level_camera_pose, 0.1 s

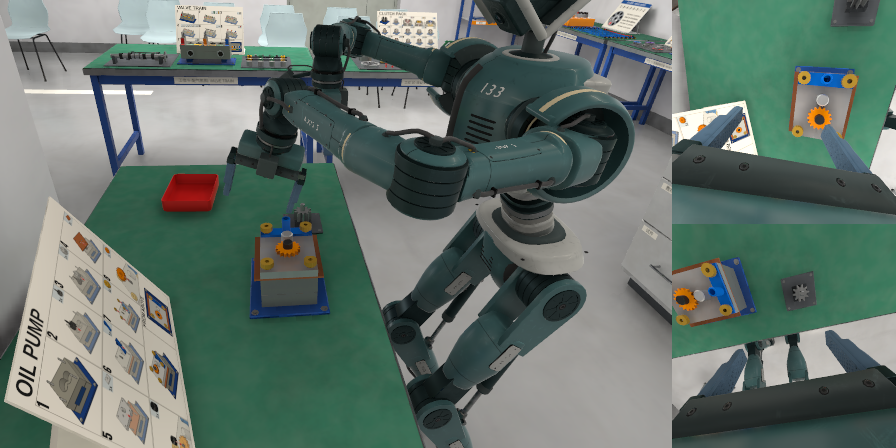R -8 377 978, 0 100 0, -14 0 99, 110. L -126 413 761, -27 95 14, 96 27 -1, 110. Base. Camera 638, 2 52 85, 100 -4 0
R498594495500600500486500599110 L468603440473595514596527499110 B500500500

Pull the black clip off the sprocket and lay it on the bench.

L473604439485599508599515505110
